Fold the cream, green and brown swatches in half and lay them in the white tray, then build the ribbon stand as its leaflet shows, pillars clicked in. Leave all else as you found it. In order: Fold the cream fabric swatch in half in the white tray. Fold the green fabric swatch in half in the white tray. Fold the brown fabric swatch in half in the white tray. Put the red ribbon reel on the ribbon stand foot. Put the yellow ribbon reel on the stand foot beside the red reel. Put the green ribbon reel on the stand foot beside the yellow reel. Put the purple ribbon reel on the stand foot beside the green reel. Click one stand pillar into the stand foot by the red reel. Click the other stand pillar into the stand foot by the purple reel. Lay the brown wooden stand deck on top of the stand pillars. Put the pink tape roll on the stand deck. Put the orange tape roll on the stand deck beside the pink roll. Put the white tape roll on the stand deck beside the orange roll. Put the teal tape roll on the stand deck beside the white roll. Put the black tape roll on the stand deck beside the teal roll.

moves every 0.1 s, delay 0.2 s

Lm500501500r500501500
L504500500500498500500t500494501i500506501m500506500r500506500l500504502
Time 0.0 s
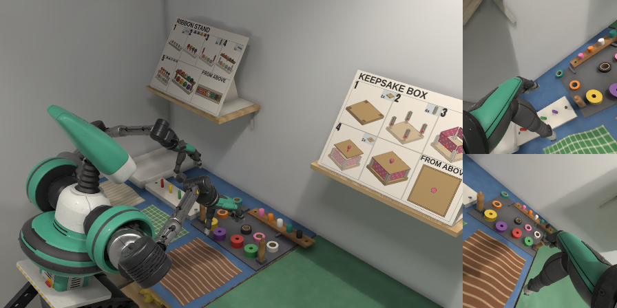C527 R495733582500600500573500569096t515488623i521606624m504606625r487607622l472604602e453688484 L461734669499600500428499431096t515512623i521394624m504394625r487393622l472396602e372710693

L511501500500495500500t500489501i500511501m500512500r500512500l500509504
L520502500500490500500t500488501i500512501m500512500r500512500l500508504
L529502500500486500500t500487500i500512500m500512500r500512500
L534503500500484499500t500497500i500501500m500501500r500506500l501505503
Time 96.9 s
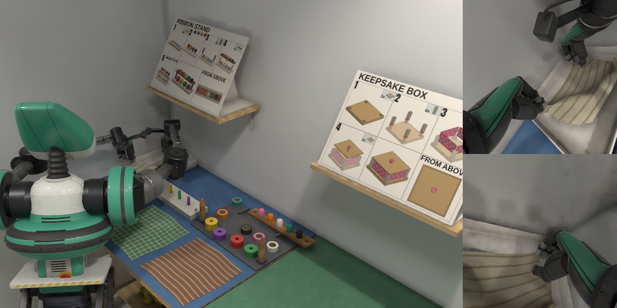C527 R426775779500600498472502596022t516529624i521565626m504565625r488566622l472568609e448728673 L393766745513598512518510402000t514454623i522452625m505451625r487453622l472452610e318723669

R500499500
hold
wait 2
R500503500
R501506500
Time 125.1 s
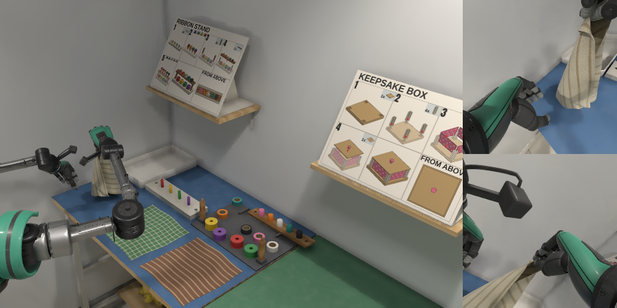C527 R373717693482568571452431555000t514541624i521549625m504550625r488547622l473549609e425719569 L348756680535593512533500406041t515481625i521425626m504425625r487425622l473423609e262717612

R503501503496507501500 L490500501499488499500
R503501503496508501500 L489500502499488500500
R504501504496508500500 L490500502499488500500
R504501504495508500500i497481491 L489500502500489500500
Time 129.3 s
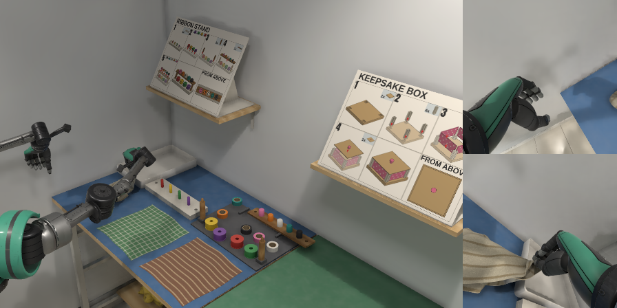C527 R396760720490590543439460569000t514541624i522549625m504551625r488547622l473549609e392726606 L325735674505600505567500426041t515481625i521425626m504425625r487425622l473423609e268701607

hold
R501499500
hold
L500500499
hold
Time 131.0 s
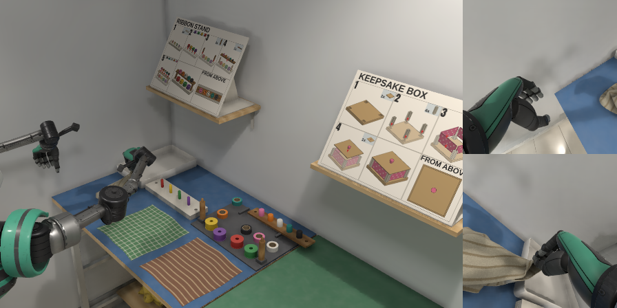C527 R397760721491590543439461569000t514542624i522549625m504551625r488547622l473549609e407728602 L334735677505600505566500425041t515481625i521425626m504425625r487425622l473423609e276702611

R478499496 B507486495
R478500496500499500500 B507485494
R476500497500498500500 B507485494
R475499496e504496498 B507484494
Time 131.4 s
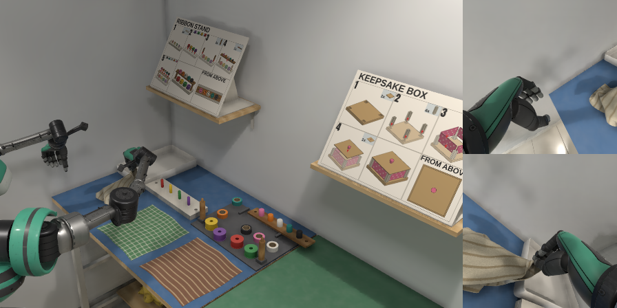C527 R397760720491590543439461569000t514542624i522549625m504551625r488547622l473549609e416728601 L342735679506600505565500424041t515481625i521425626m504425625r487425622l473423609e283701614

R475498496501499500500e504495498 B507484494
R475499496500499500500 B507484493
R475499496500498501500 B508484493
R473499495 B508483493
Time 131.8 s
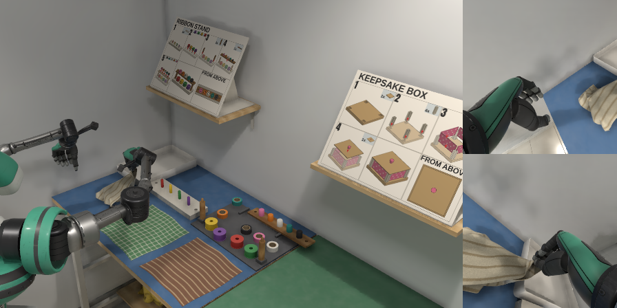C527 R397760720491590543439461569000t514542624i522549625m504551625r488547622l473549609e426727601 L351735681506600505563500423041t515481625i521425626m504425625r487425622l473423609e291701617

R474500496500498500500 B508483494
R475499496 B507484494
R475498496500498500500 B507484494
R475499496 B507484494
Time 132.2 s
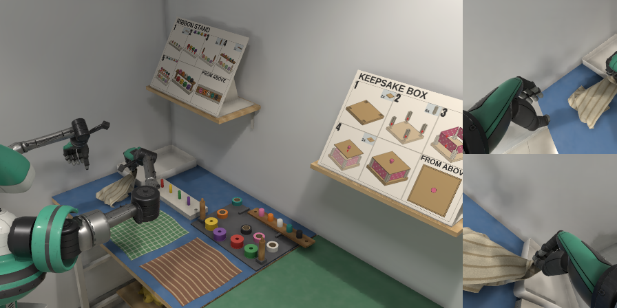C527 R397760721491590543439461569000t514542624i522549625m504551625r488547622l473549609e434726602 L361735684506600505562500421041t515481625i521425626m504425625r487425622l473423609e300702621

R476499496e498494502 B507485494
R477501496500499500500e498493502 B507486494
R478498496500498500500e498494502 B507486494
R479499496 B506486495
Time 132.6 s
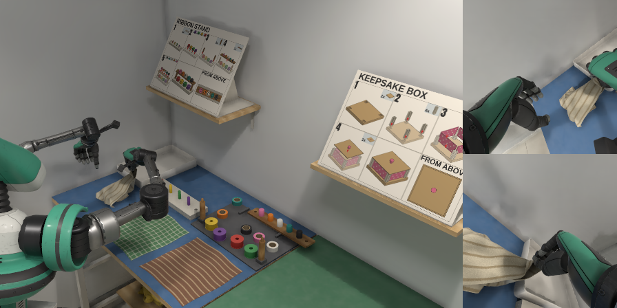C527 R397760720491590543439461569000t514542624i522549625m504551625r488547622l473549609e440724603 L370735685506600504560500420041t515481625i521425626m504425625r487425622l473423609e308701623

R481500497 B505487495
R482499497500499500500 B505489495
R483497497 B505490496
R485499498500499500500 B505491496
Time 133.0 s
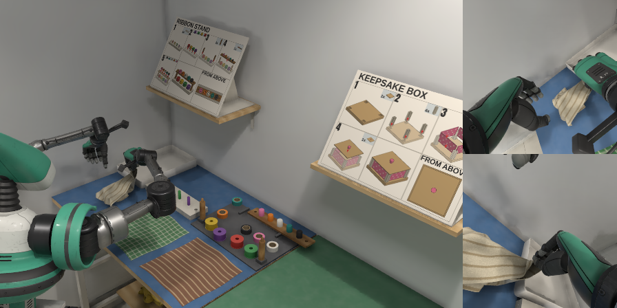C527 R397760720491590543439461569000t514542624i522549625m504551625r488547622l473549609e446723605 L378735686506600504559500419041t515481625i521425626m504425625r487425622l473423609e315702626

R487500498 B504491497
R489500498500499501500 B503493497
R491499498 B502494498
R493498498 B502496498
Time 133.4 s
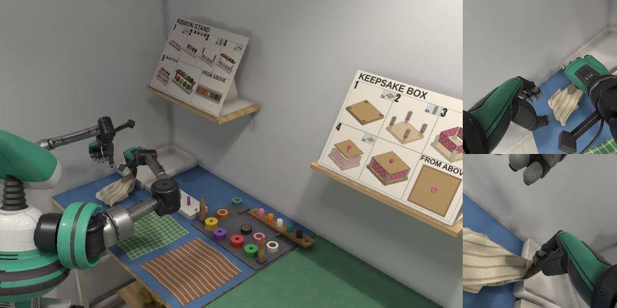C527 R397760721491590542439461569000t514542624i522549625m504551625r488547622l473549609e449722606 L383735688506600504559500419041t515481625i521425626m504425625r487425622l473423609e319702627

R494499499 B502496499
R496500499
hold
hold
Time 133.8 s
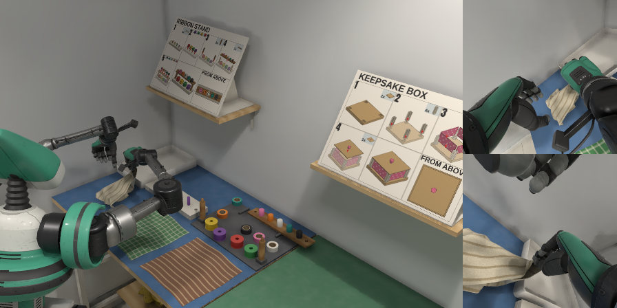C527 R397760721490590543439461569000t514542624i522548625m504551625r488547622l473549609e451722607 L385735688506600504558500419041t515481625i521425626m504425625r487425622l473423609e321702628

hold
hold
hold
R503500502499500499500
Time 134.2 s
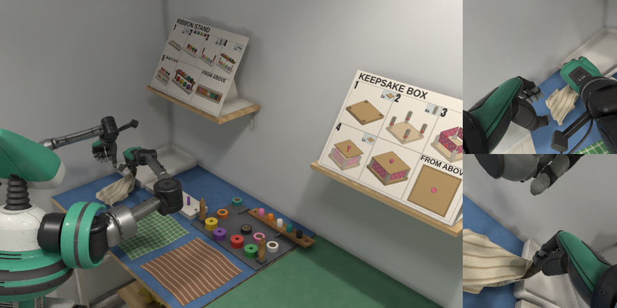C527 R397760720490590543439461569000t514542624i522549625m504551625r488547622l473549609e451722607 L385735688506600504558500419041t515481625i521425626m504425625r487425622l473423609e321702628

R505499505498499499500
R509499509496498498500
R512500511495498497500
R513499512495498497500
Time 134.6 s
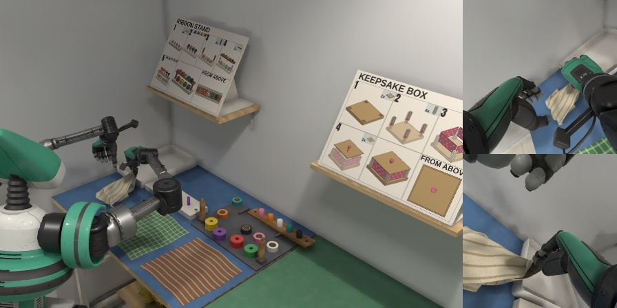C527 R399760722491591540438464569000t514542624i522549625m504551625r488547622l473549609e449723608 L385735688506600504558500419041t515481625i521425626m504425625r487425622l473423609e321702628

R513499512494497497500
R513500512494497497500
R512500512495498497500
R510500510496498497500
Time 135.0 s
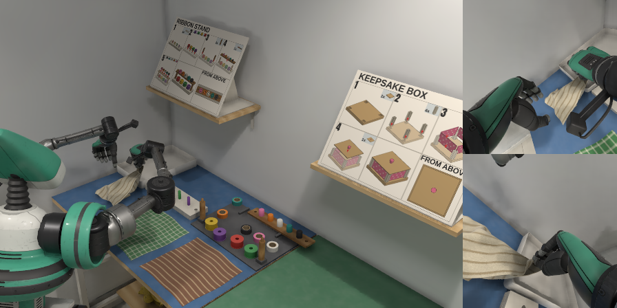C527 R404760727493595532433472569000t514542624i522549625m504551625r488547622l473549609e441723614 L385735688506600504558500419041t515481625i521425626m504425625r487425622l473423609e321702628

R507499507497499497500
R504499503
hold
R501500500500500500500
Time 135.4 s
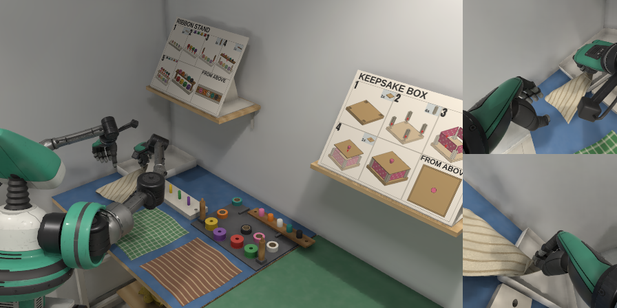C527 R407760729496596527431477569000t514542624i522549625m504551625r488547622l473549609e434723618 L385735688506600504558500419041t515481625i521425626m504425625r487425622l473423609e321702628

hold
hold
R499499500
R499499499 L500499499
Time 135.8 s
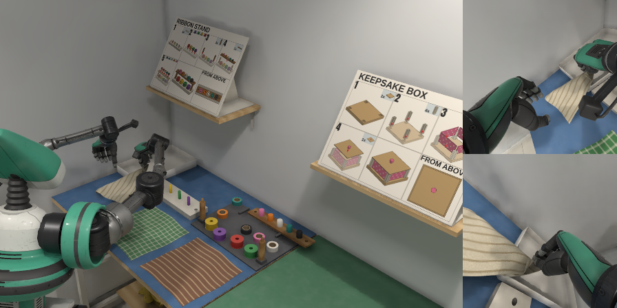C527 R408760729496596527431477569000t514542624i522549625m504551625r488547622l473549609e433723618 L385735688506600504558500419041t515481625i521425626m504425625r487425622l473423609e321702628

R499499497 L499499498 B502498501
R499499495 L498499496 B503496503
R500499494500501500500 L498500494500501500500 B505494504
R500500492 L498501493 B506492505
R499498490500501500500 L497499491500502500500 B508490507
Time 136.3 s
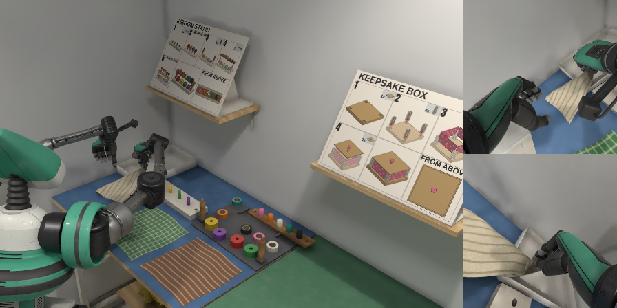C527 R407760729496596527431477569000t514542624i522549625m504551625r488547622l473549609e437723618 L385735688506600505559500419041t515481625i521425626m504425625r487425622l473423609e320701629

R498500489500501500500 L496500490 B509489508
R498499488500502500500 L496500489500502500500 B510489508
R498499487e516494490 L495500489 B510488508
R498499486500501501500 L496499489500502500500 B510488509
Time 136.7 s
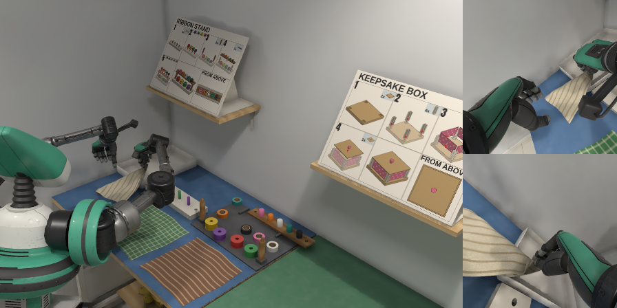C527 R408760729496596527431478569000t514542624i522549625m504551625r488547622l473549609e447722619 L385735687506600505558500419041t515481625i521425626m504425625r487425622l473423609e318701633

R498499486500502501500 L496499488 B510488509
R498499487 L496500488499502500500 B510488508
R497499489 L495500490 B510489507
R498500490499501500500 L497499492500501500500 B508490507
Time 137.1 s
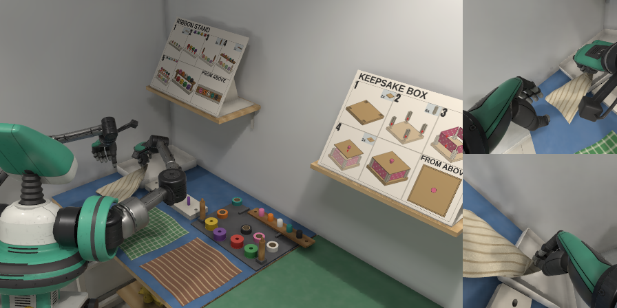C527 R407760729496596528432477569000t514542624i522549625m504551625r488547622l473549609e456720621 L385735687506600505558501419041t515481625i521425626m504425625r487425622l473423609e317701637

R498500492 L497499493500501500500 B507492506
R498498493500501500500 L497499493 B505494505
R499498495 B504496503
L499500498
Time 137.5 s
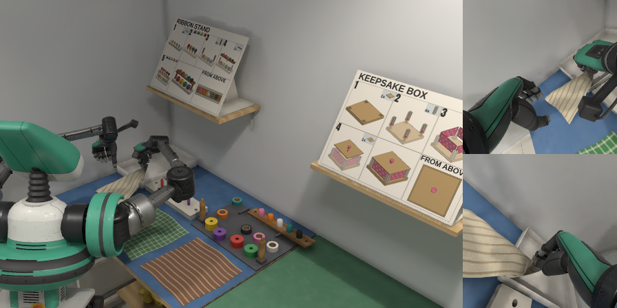C527 R407760729495596527431477569000t514542624i522549625m504551625r488547622l473549609e461719624 L385735688506600505558500419041t515481625i521425626m504425625r487425622l473423609e316701640

hold
hold
hold
hold
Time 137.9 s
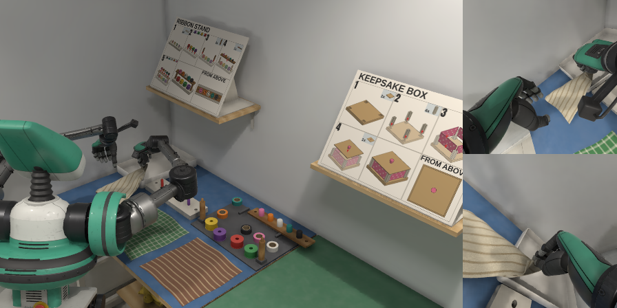C527 R407760730495596527431477569000t514542624i522549625m504551625r488547622l473549609e461719624 L385735688506600504559500419041t515481625i521425626m504425625r487425622l473423609e316701640

hold
R500501500498499501500 L500504499t500502500i500498500m500498500r500498500l500498500
R500502500495498502500 L500509499499501501500e500499500
R500503501492497504500 L500515499499502502500e499496499
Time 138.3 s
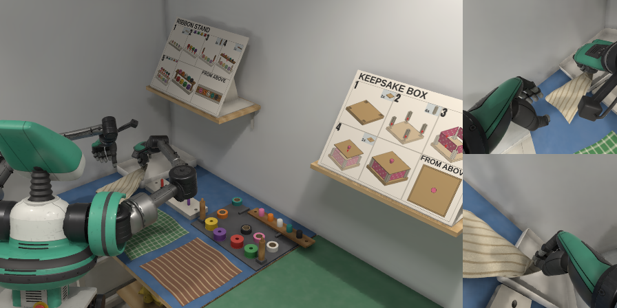C527 R407760729495596526431478569000t514542624i522549625m504551625r488547622l473549609e461720624 L385736688506600504559500419041t515481625i521425626m504425625r487425622l473423609e316701640

R500505501490496505500 L501519499498502503500e501495498
R500505501488495505500 L501521497498502503500e501495498
R499505501488495505500 L501522497498502503500e501499499
R499506501489496505500 L500523498499502502500
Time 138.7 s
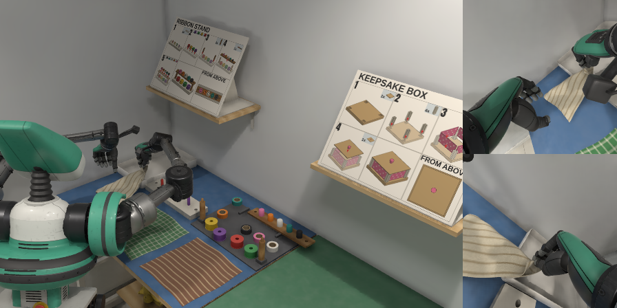C527 R407761729488598513428482568000t514542624i522548625m504551625r488547622l473549609e456722628 L385743687503600502557500418044t515483625i521424626m504423625r487423622l473422609e316700640

R499505501491497505500 L501524499498502502500
R499503501494498503500 L502528501
R500501500 L504531502
L505533503
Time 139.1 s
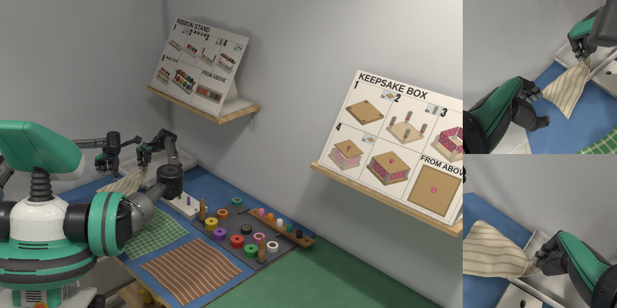C527 R406764729481598499426486566000t513542624i522548625m504551625r488547622l473549609e447723633 L385753687500600500555500416044t515483625i521424626m504423625r487423622l473422609e317703641

L505533503e505526504
L503527503e502527504
L502520502
L501510501
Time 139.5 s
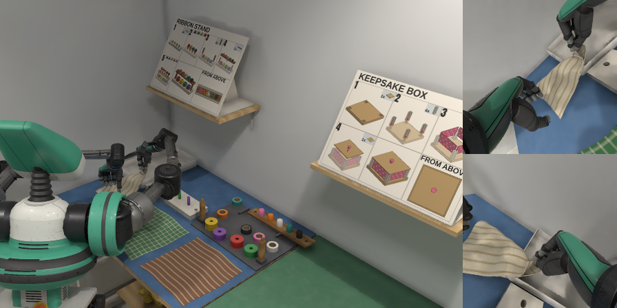C527 R406763729481598499426487566000t513542624i522548625m504551625r488547622l473549609e447723633 L387766688500600499554500416044t515483625i521424626m504423625r487423622l473422609e319713642

hold
hold
hold
hold
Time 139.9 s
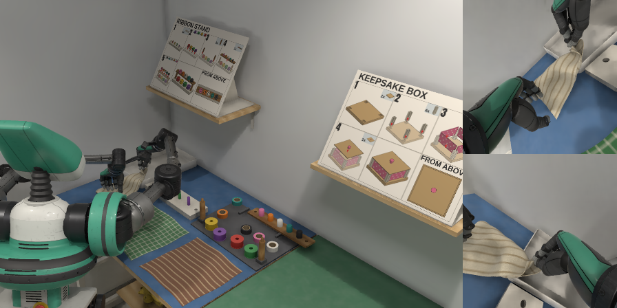C527 R406763729481598499426487566000t513542624i522548625m504551625r488547622l473549609e447723633 L387769688500600500554500416044t515483625i521424626m504423625r487423622l473422609e319715642

L500503501500499500500t500494500i500506500m500505500r500505500l500505500
L501506503500498500500
L502511505500496500500t500494500i500506500m500505500r500505500l500505500
L502513506500495500500t500498500i500501500m500501500r500504500l500504500
L502515507500494500500t500493498i500504499m500502499r500503500e510514498
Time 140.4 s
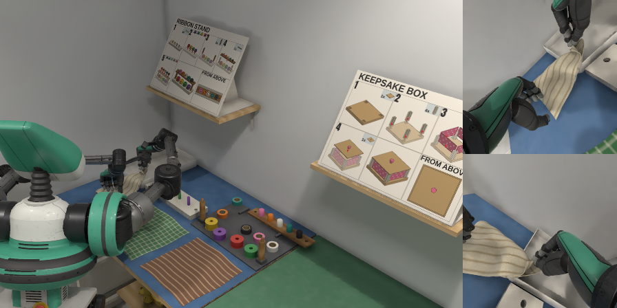C527 R406763729481598499426487566000t513542624i522548625m504551625r488547622l473549609e447723633 L387770689500600500556500417035t515478625i521429626m504428625r487427622l473426609e321716642

L502514507501495500500t500498500i500502500m500502500e510517498
L502513506501495500500t500495499i500503500e508515497
L502509504t501491498i500505499m500502500
L501504502500498500500t500499500i500501500m500501500r500502500l500502500
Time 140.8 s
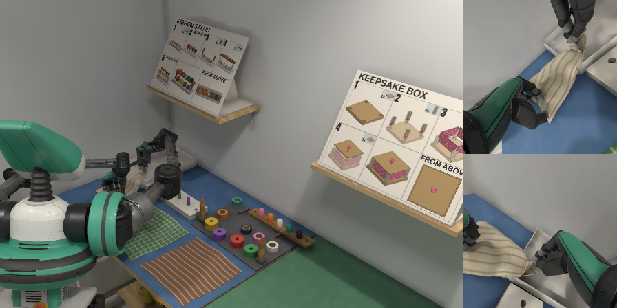C527 R406763729481598499426487566000t513542624i522548625m504551625r488547622l473549609e447723633 L388777692500600500562500422027t515473624i521432625m504430625r487431622l473429609e325722641

Lt500504501i500498500r500501500l499500500
Ll500499500
Lr500499500l500499500
hold
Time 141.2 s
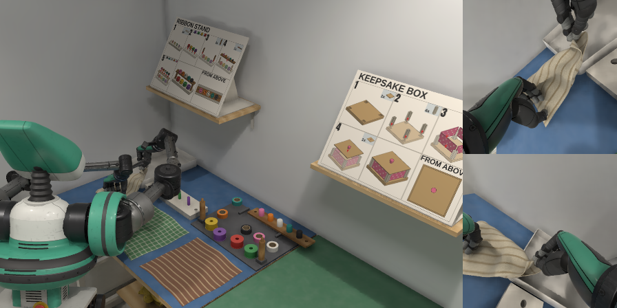C527 R406763729481598499426487566000t513542624i522548625m504551625r488547622l473549609e447723633 L389778693500600500564500423025t515472624i521433625m504431625r487432622l472430609e326723641

hold
L500502500
L500504500
L500506500
L500507500
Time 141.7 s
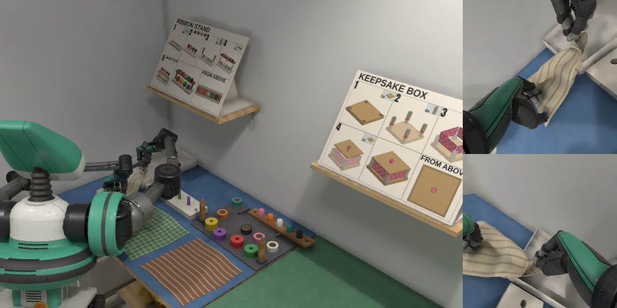C527 R406763729481598499426487566000t513542624i522548625m504551625r488547622l473549609e447723633 L389779693500600500564500423028t515474624i521432625m504431625r487431622l472429609e326723641

L500507500
L500505500
L500503500
Lt500501500
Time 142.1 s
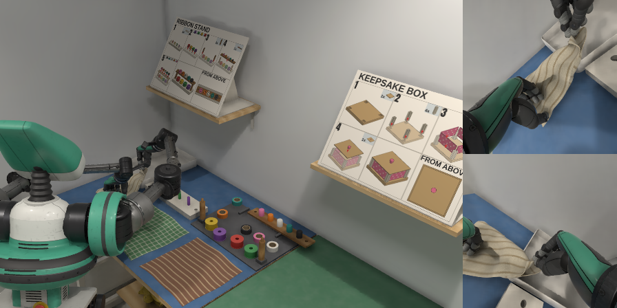C527 R406763729481598499426487566000t513542624i522548625m504551625r488547622l473549609e447723633 L389781693500600500564500423028t515474624i521432625m504431625r487431622l472429609e326725641

hold
L499503500
Li501500500
Lt500501500
hold
L500503500502500501500
L500503500502500502500i500500501
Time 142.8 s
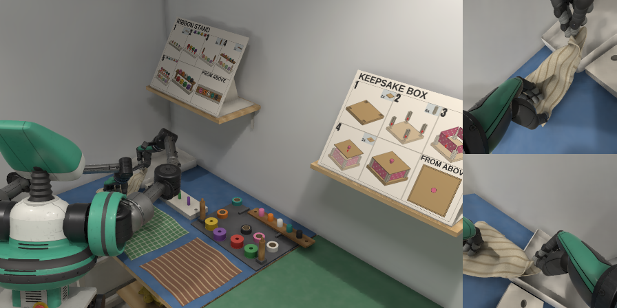C527 R406763729481598499426487566000t513542624i522548625m504551625r488547622l473549609e447723633 L389781693500600500564500423028t515474624i521432625m504431625r487431622l472429609e326725641

Lt500501501m500500501
Lt500498500i499501500m500501500r500505500l500505500
Lt501493499i499504499m500503499r500506500l500506500
Lt501494499r500506500l500506500
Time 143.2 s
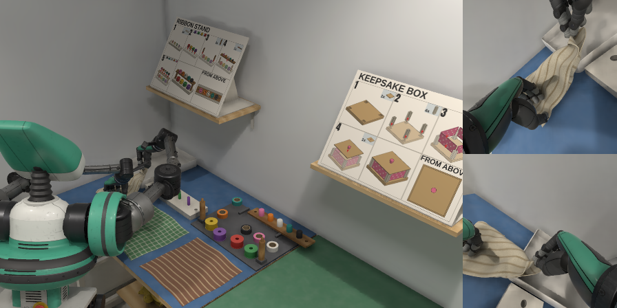C527 R406763729481598499426487566000t513542624i522548625m504551625r488547622l473549609e447723633 L389781693499600502564502423027t515474624i521432626m504432626r487432622l472430609e327725641

Lt501496500i500502500m500501500
Lt501491498i500503499m500502500
Lt502480494i500509497m500505499r500501500l500501500
Lt504468488i500516495m500509497r500501500l500501500
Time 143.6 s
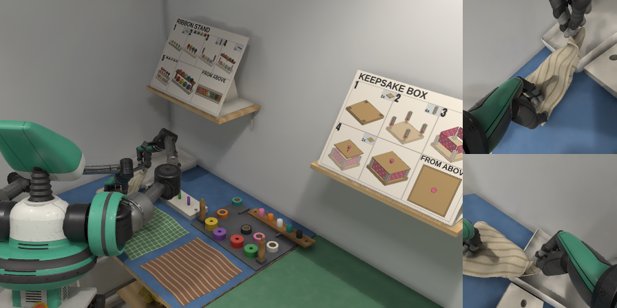C527 R406763729481598499426487566000t513542624i522548625m504551625r488547622l473549609e447723633 L389781693499600501564502423023t515473624i521435625m504434625r487438622l472436609e327725641

Lt503472488i500515495r500502500l500502500
Lt502483492m500506498r500503500l500503500
Lt502485493i499512496m501506499r500503500l500503500
Li499513496r500503500l500503500
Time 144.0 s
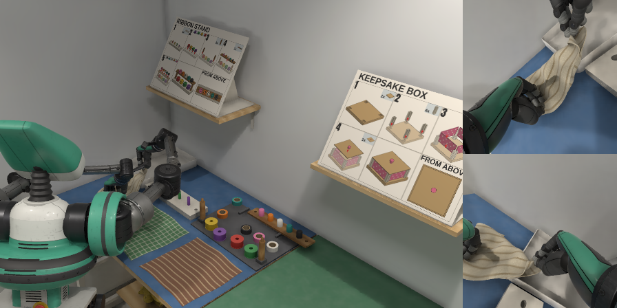C527 R406763729481598499426487566000t513542624i522548625m504551625r488547622l473549609e447723633 L389782693498600502564503423000t517453618i521441623m504440623r487440622l472438609e327725641

Lt502485493i499514495m501507498r500503500l500503500
Lt502484492i499515495m500507498r500503500
Lt502483492m500508498l500502500
Lt502482491i499515494r500502500l500502500
Lt502481491i499516494m500508497r500502500l500502500
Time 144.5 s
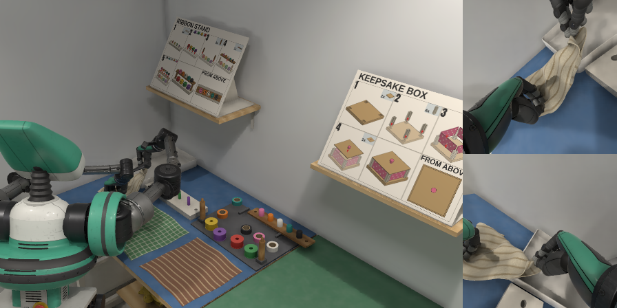C527 R406763729481598499426487566000t513542624i522548625m504551625r488547622l473549609e447723633 L389781693498600502564503423000t517453620i521443625m504442624r487444622l472442609e327725641

Lm500508497r500502500l501502500
Lt502480490r500502500
Li500517493m501509496r500502500l500502500
Lt503479489l500502500
L500503499i499517493
R500500500 L500501499m500507497r500501500
